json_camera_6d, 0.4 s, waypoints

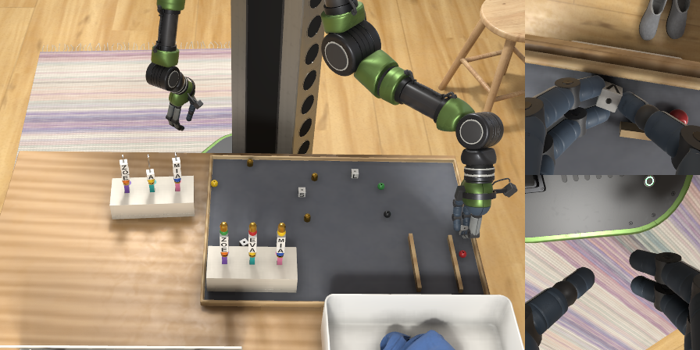R -243 -167 2338, -3 68 73, -62 56 -55, 27, tips 0 -23 145, 12 22 147, -12 22 147. L 433 115 1625, -2 68 73, 7 73 -68, 6, tips 0 12 144, 12 -14 147, -12 -9 146. Base. Camera 2102, 2 -68 -73
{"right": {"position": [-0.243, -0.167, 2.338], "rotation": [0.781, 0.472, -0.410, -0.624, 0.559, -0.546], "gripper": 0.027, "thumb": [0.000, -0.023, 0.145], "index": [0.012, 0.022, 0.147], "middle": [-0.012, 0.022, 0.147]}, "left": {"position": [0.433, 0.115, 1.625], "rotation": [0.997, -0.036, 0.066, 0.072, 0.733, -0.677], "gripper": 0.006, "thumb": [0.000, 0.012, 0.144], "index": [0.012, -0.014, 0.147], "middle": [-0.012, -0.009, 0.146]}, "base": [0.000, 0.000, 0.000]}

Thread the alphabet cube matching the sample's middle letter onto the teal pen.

{"right": {"position": [-0.243, -0.167, 2.338], "rotation": [0.781, 0.472, -0.410, -0.624, 0.559, -0.546], "gripper": 0.027, "thumb": [0.000, -0.023, 0.146], "index": [0.012, 0.021, 0.147], "middle": [-0.012, 0.021, 0.147]}, "left": {"position": [0.433, 0.110, 1.619], "rotation": [0.997, -0.036, 0.066, 0.072, 0.733, -0.677], "gripper": 0.000, "thumb": [0.000, 0.005, 0.142], "index": [0.012, -0.005, 0.144], "middle": [-0.012, -0.007, 0.145]}, "base": [0.000, 0.000, 0.000]}
